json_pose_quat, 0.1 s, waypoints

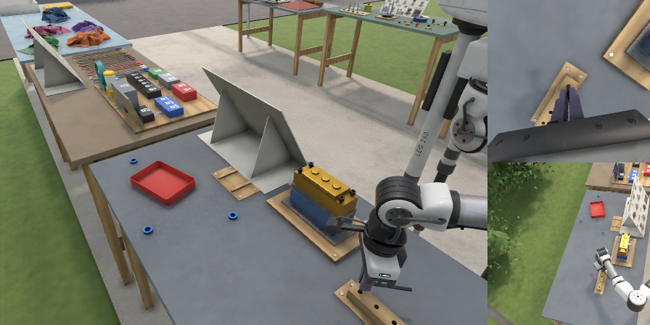R 650 33 65, -2 -3 -100, -71 -71 3, 5. Base. Camera 1080 206 639, -48 -66 -58, -81 59 0
{"arm": {"position": [0.650, 0.033, 0.065], "rotation": [0.015, 0.924, -0.383, -0.002], "gripper": 0.005}, "base": [0.000, 0.000, 0.000]}

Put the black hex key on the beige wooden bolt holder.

{"arm": {"position": [0.650, 0.033, 0.062], "gripper": 0.000}}
